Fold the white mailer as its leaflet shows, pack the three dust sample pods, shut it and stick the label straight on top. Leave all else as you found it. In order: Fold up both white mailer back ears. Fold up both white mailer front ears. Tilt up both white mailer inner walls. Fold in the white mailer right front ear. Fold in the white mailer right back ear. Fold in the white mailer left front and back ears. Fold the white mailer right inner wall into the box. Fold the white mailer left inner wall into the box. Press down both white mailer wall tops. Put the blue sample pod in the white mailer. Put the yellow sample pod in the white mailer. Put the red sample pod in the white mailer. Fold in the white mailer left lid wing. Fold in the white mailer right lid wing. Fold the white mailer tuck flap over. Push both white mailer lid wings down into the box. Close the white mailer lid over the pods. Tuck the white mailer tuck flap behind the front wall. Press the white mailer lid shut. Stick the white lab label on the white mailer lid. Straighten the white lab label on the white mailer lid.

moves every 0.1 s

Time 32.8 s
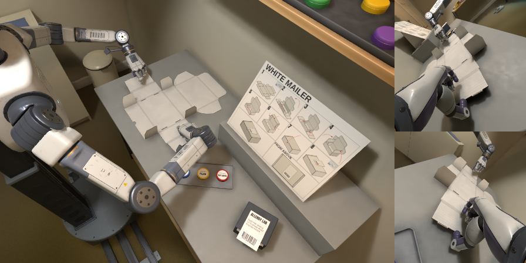C556 R486742406492599512443486581031t517514608i516578608m506543575r490541566l478540559e458689319 L419743502508599489442513581030t516485607i516422608m506456574r490460566l478461559e327680512

R490479515t498504498 L510479485
R488480518 L512480482t499497499
R485483522t498504498 L514483479
R484488524500499501500 L516487477
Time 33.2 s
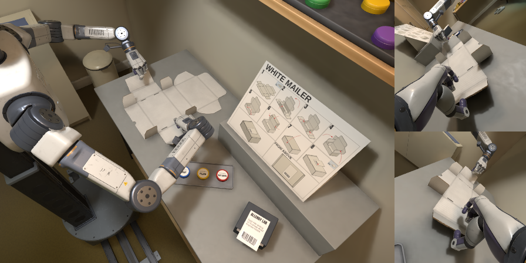C556 R483734411493599512443486581029t516516607i516578608m506543575r490541566l478540559e460688320 L422734497508599490442513581029t516484607i516422608m506456574r490460566l478461559e328678513

R483493525 L517493475
R483498526 L518497475
R483502526 L518502475
R485503524t499498500 L516503477t500501500
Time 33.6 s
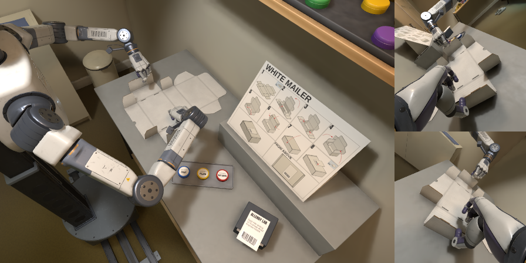C556 R476731420492599511443486581026t515520605i516578608m506543575r490541566l478540559e460689325 L429731488508599489443513581027t516482606i516422608m506456574r490460566l478461559e333679512

R490493516t499497501 L511493485
R496479507 L505479493t500502500e504491504
R499469501t500497501 L502469499t500502500e501485507
R499468500t501498501 L500468499
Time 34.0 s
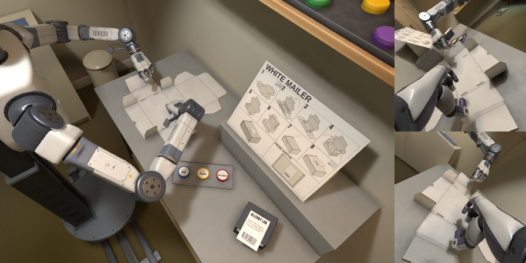C556 R474726424492599511443486581029t515517607i516578608m506543575r490541566l478540559e462688327 L432726484508599489443514581029t516483606i516422608m506456574r490460566l478461559e335677513

R499479500t501499500 L499479500
Rt501500500 L500490501
R501499500 L500499501
hold
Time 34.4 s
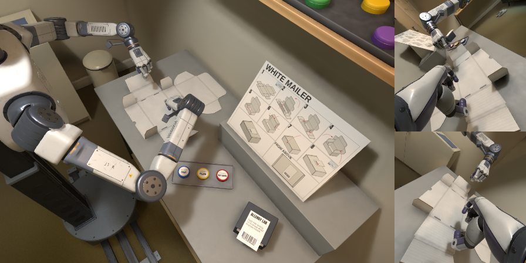C556 R474720424492599511443486581030t516516607i516578608m506543575r490541566l478540559e463687327 L431720484508599489443514581029t516484607i516422608m506456574r490460566l478461559e335675514

hold
Rt500500501i500501501
Rt501496508i500507510m499501511
Rt503487515i502517516m499514534
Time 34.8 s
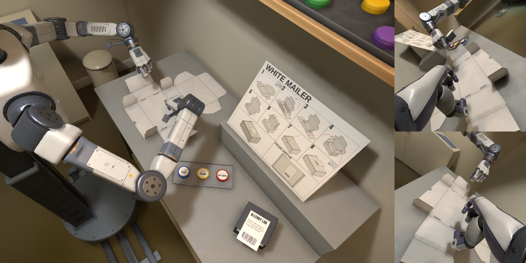C556 R474720424492599512443486581031t516515609i516580611m506543577r490541566l478540559e463687327 L431720484508599489443514581029t516484607i516422608m506456574r490460566l478461559e335675514

Rt499477515i506524514m499537547
Rt500477508i505519506m501558538
Rt498485502i506509501m501545518
Rt499494500i503503500m501527502
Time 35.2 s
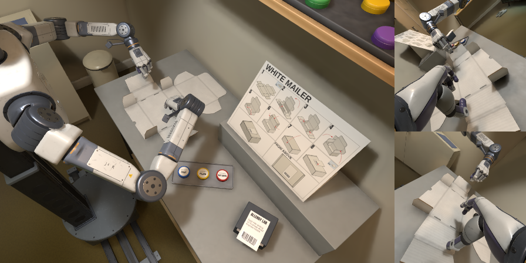C556 R474720424492599511443486581094t516490623i522605624m506594626r490541566l478540559e463687327 L431720484508599489443514581029t516484607i516422608m506456574r490460566l478461559e335675514

Rt499497500m501512499
hold
Lt501501500i500499501
Lt502504506i500495508m500500508
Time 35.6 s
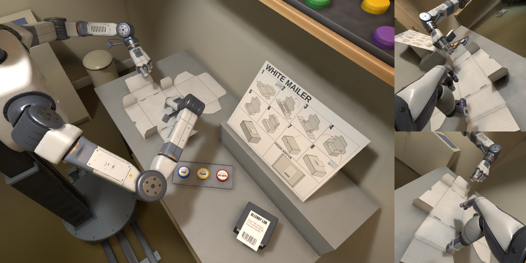C556 R474720424492599511443486581096t516488623i524604625m507606625r490541566l478540559e463687327 L431720484508599489443514581029t516484607i516422608m506456574r490460566l478461559e335675514

Lt502511514i502485516m499493528
Lt500520516i504477515m499466546
Lt499523511i504478508m500443542
Li506489502m501452524
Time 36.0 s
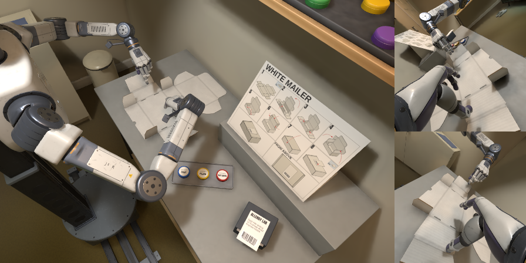C556 R474720424492599511443486581096t516488623i524604625m507606625r490541566l478540559e463687327 L431720484508599489443514581074t517503624i519398625m505428620r490460566l478461559e335675514

Lt499509500i504496500m501469505
Lt499504499m501486499
Li501500500
hold
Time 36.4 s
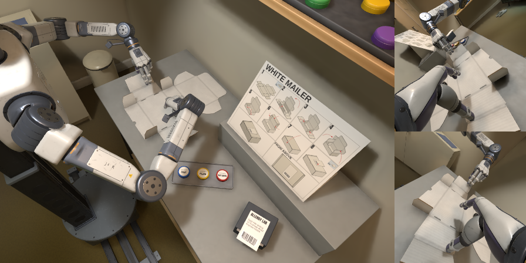C556 R474720424492599511443486581096t516488623i524604625m507606625r490541566l478540559e463687327 L431720484508599489443514581096t516512623i523394624m506395625r490460566l478461559e335675514

Lm500498500
R493500497501500499500t499517501i500488500m500488500 L504500493500496501500t499488501i500514501m500513500
R480501492504500497500 L512500482501489502500m500513500
R468502488506500496500t500515501i500488500m500488500 L518500471503483503500t500487501i500513500m500512500
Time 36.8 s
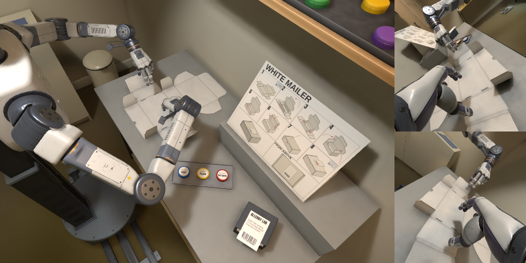C556 R469720423494599514443485580077t515503624i523593625m507596625r490541566l478540559e462687324 L434720480507599490436512576080t515502624i523408626m506406625r490460566l478461559e336675514

R463501486507500496500t500513500i500489500m500488500 L520499466503481503500t500497501i500499500m500501500
R463501486507500496500t500515500i500487500m500488500 L521499465503480503500t501483501i500507501m500509500r500500498l501500499
R464502486507500496500t500514500i500488500m500488500 L521500467503480503500t500496500i500503500m500502500r500500501l501500500
R468505488506500496500t500511500i500488500m500488500 L521502467503480504500t501482499i500511500m500509499r500500499l501500498
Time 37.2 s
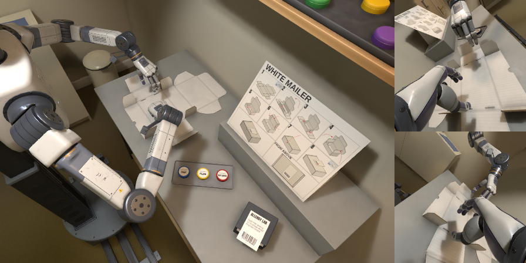C556 R456721417500597523442481579048t515518624i523579625m507582625r490541566l478540559e456688312 L442720468504600496418506557064t515491625i523413626m506411625r490460565l479461559e343677512

R475509491505499497500t500509500i500488500m500488500 L521503467503480504500t500504499i500499499m500501500r500500501l500500501
R484513495503500498500t500508500i500488500m500488500 L519513469503481503500t500493499i500503500m500506500r500500499l500500499
R492515497t500508500i500495500m500489500 L517528474502484502500t499508500i500496500m500498501r500500501l500500501
R497514500t500502500i500495500m500495500 L511544482501489502500m500498500
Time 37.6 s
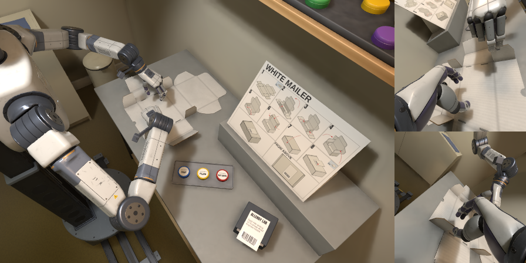C556 R450726415502596527441480578025t515527624i523568625m507567625r490541566l478540559e451688306 L449727457500600500407501537060t515489625i523414626m506414625r490460565l479461559e353682506

R499513501t500503500m500496500 L506551491501494501500
R499512501t501506498i500495499m500497499r500500499l501500499 L501547498e498517489
R499512500t500502500i500499500m500498500r501500500l501499500 L499537500e497511493
R499512500t501507498i500496499m500497499r500500499l501500499 L499525501
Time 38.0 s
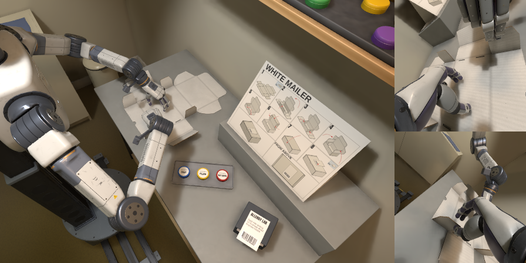C556 R450730416502596527441480578018t515531624i524564625m507564625r490541566l479539559e450690306 L450743456500600500406500534067t515494625i523412626m506412625r490460566l479461559e354689501

R500513501t500497501i500501501m500501501r500500501l500500501 L500520500
R500511501t500498500i500501500m500501500 L500516500
Rt499496501
Lt501499500
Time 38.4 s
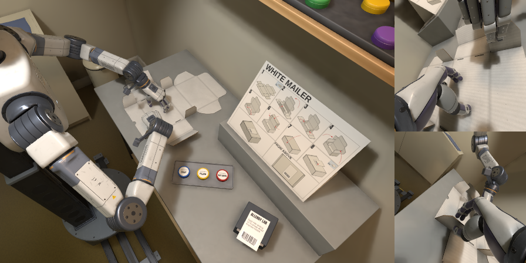C556 R449733416502596527441480578020t515529624i524564625m507565625r490541567l479539560e449691307 L450745455501600500406501534067t514496625i523414626m506412625r490460566l479461559e354690500

Li501497500
L498513501t501498500
Li501496500
Lt501497500i501495500
Lm500499501
